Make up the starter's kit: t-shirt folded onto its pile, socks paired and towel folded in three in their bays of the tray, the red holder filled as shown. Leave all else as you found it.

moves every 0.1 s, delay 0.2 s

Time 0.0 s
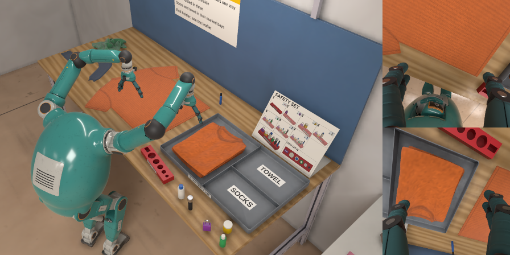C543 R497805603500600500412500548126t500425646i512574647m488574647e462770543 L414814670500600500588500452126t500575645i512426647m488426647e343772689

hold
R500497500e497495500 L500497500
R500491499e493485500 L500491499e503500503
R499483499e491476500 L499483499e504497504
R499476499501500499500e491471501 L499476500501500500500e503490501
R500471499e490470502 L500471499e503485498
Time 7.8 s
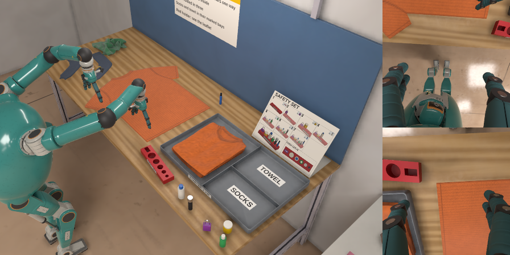C543 R432830630499600500437499577126t500425646i512574647m488574647e404769561 L372789634500600500563500422126t500575645i512426647m488426647e314755676

hold
hold
L500500500
R500501500t500502501i500499501m500499501 L498501504t500498501i500502501m500502501
R500502500t500506503i500495502m500495502 L494502512500498500500t500493503i500505502m500505502e489494510
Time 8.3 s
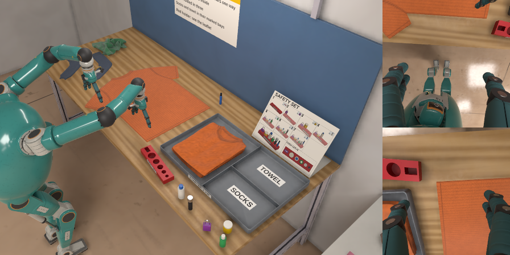C543 R432829631500600500437500578126t500425646i512574647m488574647e404768562 L372789634500600500563500422126t500575645i512426647m488426647e314755676

R500504501t500505500i500495500m500495500 L489504521500496500500t500495500i500505500m500505500e480489517
R501505501t500503499 L485506529500495500500e476491522
R501506502 L483508534500495500500i500502499m500502499e475496525
R501509501t500502499i500498499m500497499 L483511536500495500500t500498499i500503499m500503499
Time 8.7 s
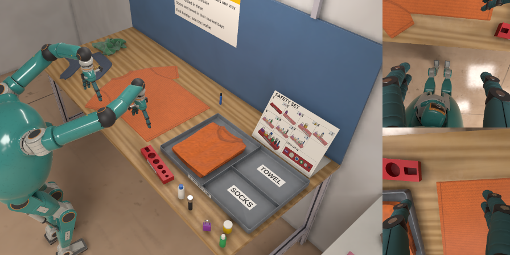C543 R433830631500600500437500578123t500429647i512570648m488570648e404769562 L370790639500600500565500424123t500570647i512430648m488430648e310753680

R501507502t500503499i500496499m500496499 L483512535500494500500t500497500i500504500m500504500
R500508501t500504500m500496500 L483514534500494501500t500496500i500504500m500504500
R500508501t500504500i500495500m500496500 L484514533500494501500t500496500i500504500m500504500
R501508501t500503500i500495500m500496500 L485516532500494500500i500504500m500504500
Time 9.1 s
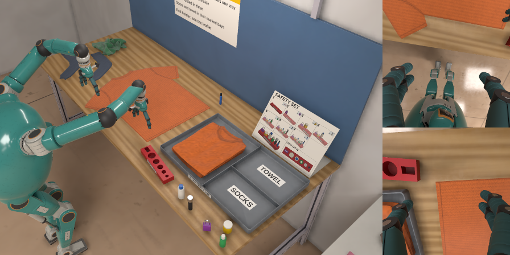C543 R433833631500600500437500578117t500432646i512566647m488566647e404770563 L362795654501600500571500430117t500568646i512434647m488434647e299753692

R501507502t500503500i500494500m500495500 L486517531500494500500t500497500i500504500m500504500
R500507502t500503500i500495500m500495500 L486517529500494500500i500504500m500504500
R501508502t500508500i500495500m500495500 L487518528500494500500t500492500i500504500m500504500
R501508501t500503500i500496500m500495500 L488520527500494500500t500497500i500504500m500504500
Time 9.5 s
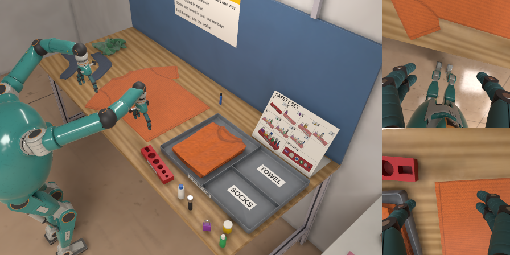C543 R433837632500600500437500578107t500436646i512560646m488561647e404772563 L356802669500600500577500437108t500564646i512439647m488439647e289758701

R501507501t500508500i500494500m500495500 L489521525500494500500t500492500i500504500m500504500
R501507501t500502500m500495500 L490521524500494501500t500499500i500504500m500504500
R501508501t500508500i500494500m500495500 L490521523500494501500t500492500i500504500m500504500
R501508501t500501500m500495500 L491522522501494500500t500496500i500504500m500504500e486507507
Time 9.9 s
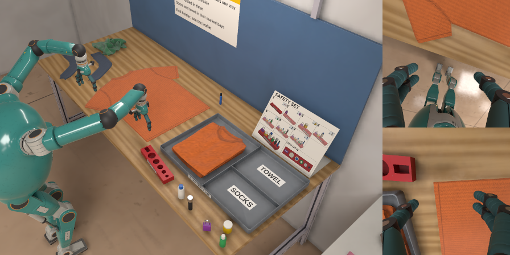C543 R434840633500600500437500578096t500442646i512555646m488555647e405774564 L350810681501600500583499444098t500558646i512443647m488443647e281763707

R501507502t500508500i500494500m500495500 L492523521501494500500t500492500i500504500m500504500e486506506
R500507502t500502500m500495500 L493523520500494500500i500505500m500505500
R500508502t500508500i500494500m500495500 L493524518500494500500t500493500i500505500m500505500
R501507501t500502500m500495500 L494525517500494500500i500505500m500505500
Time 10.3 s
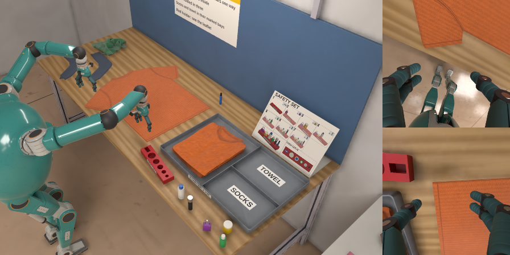C543 R434844633500600500437500578082t500449646i512548646m488549647e405776566 L346821692500600500588500453085t500550646i512449647m488449647e273768712

R501507501t500508500i500495500m500495500 L495525516500494500500t500494500i500505500m500505500
R501508501t500501500i500496500m500495500 L496525515500494500500i500505500m500505500
R501508502t500508500i500495500m500495500 L497526513500495500500t500494500i500505500m500505500
R501507502t500503500i500496500m500495500 L498527512501496500500t500501500i500505500m500505500
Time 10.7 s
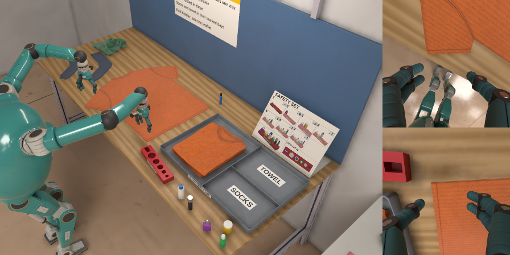C543 R434846634500600500437500577073t500454646i512543646m488544647e405777566 L344831698500600500592500460074t500544646i512454647m488454647e270772713

R500507501t500504499i500495500m500495500 L498528511t500496500i500505500m500505500
R500507501t500505499i500495500m500495500 L499529509500498499500t500496500i500505500m500505500
R500506501t500505500i500495500m500495500 L499525506i500505500m500505500
R500504501t500505500m500496500 L499518504500499500500t500495500i500505500m500505500
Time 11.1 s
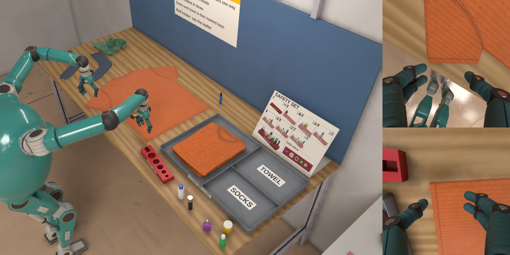C543 R435850635500600500437500578062t500459646i512538646m488538647e405779567 L343843704499600500594501466065t500541646i512459647m488459647e269777715

Rt500502500m500498500 L500511503i500505500m500505500
R501501500t500507499i500494499m500494499 Lt500495499
Rt500502500i500499500m500498500 Lt500499500
R500500500t500506500i500496500m500496500
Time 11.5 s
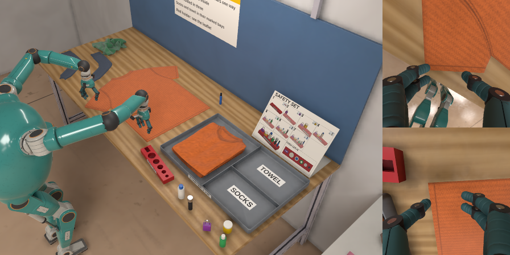C543 R435852635500600500437500577052t500464645i512534646m488534647e405780568 L343852706500600500595500468054t500535646i512465647m488465647e269781716

Rt500498501i500502501m500502501 Lt500501500
R500502500m500502500 L500502499
R500506500 L500507499
R500512500i500501500 L500513499e502502500
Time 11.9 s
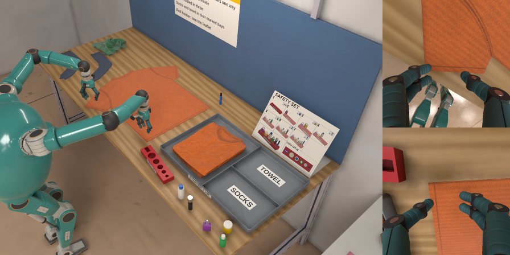C543 R435852635500600500437500577045t500469645i512531646m488531647e405780568 L343852706500600500595500468051t500534646i512466647m488466647e269781716

R500517500 L500517499
R499520499 L500519498
R499520499 L500519498
R500517500 L500516499
